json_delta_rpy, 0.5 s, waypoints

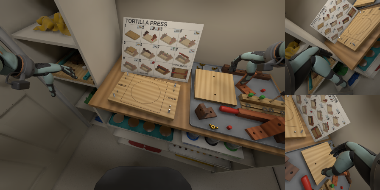R 464 -348 208, 0 -9 -100, 100 10 -1, 52, tips 13 7 105, 18 70 106, 3 71 105. L 431 300 182, 0 0 -100, -91 42 0, 81, tips 13 10 103, 18 -89 104, 3 -90 105. Base. Camera 144 1 499, 61 1 -79, 1 -100 0

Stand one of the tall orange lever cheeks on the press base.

{"right": {"position": {"x": 75.1, "y": -120.7, "z": -38.6}, "rotation": {"roll": -7.1, "pitch": -1.0, "yaw": 6.8}, "grip": 0.40, "thumb": {"thumb_x": 0.7, "thumb_y": 16.7, "thumb_z": -1.9}, "index": {"index_x": 0.0, "index_y": -12.2, "index_z": -1.5}, "middle": {"middle_x": 0.0, "middle_y": -9.5, "middle_z": -0.8}}, "left": {"position": {"x": 0.2, "y": 0.1, "z": -0.2}, "rotation": {"roll": 0.0, "pitch": 0.1, "yaw": 0.0}}, "base": {"forward": -0.2, "left": 0.0, "turn_left": 0.0}}
